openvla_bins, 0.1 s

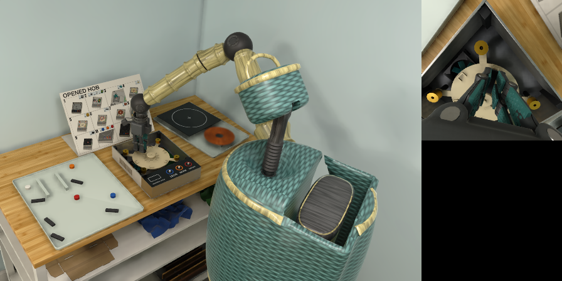R -324 29 1929, -10 81 57, 35 -51 79, 13. Base. Camera 1233, 10 -82 -57

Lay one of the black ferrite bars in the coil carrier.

128 129 129 130 126 132 20 128 128 128
